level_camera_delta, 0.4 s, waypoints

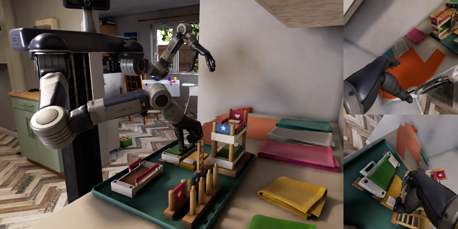R 63 314 739, 25 95 -16, 55 0 83, 23, tips 17 20 107, 17 73 108, 6 43 74, -10 41 65, -21 39 59. L 158 63 1234, 0 100 0, -84 0 54, 96, tips 15 12 123, 21 -106 124, 4 -106 125, -13 -107 122, -28 -104 102. Base. Camera 374, 0 25 97, 100 1 0

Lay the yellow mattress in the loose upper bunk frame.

R501520467494500492501t500500500i500500500m500500500r500499501l501500500 L500500500 B500500500
